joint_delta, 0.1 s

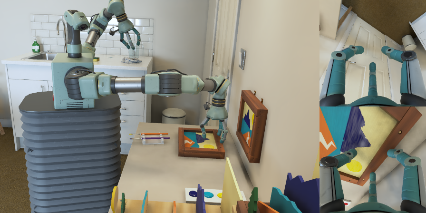R joints 98 28 -109 58 133 -97 74, 635 -263 50, 1 -1 -100, 96 -29 1, 78, tips 0 -49 147, 40 23 148, -40 23 148. L joints 152 55 -95 121 -109 134 156, 333 281 391, 40 8 -91, -70 67 -24, 47, tips 0 32 147, 27 -16 146, -27 -16 146. Torso joints 266. Base. Camera 79 -1412 593, 23 92 -31, 97 -23 4

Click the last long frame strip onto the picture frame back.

R567529475579523494542541t500491500i524513497m481511498 L505501501501502503499499t500500500i500500500m500500500 B500500500
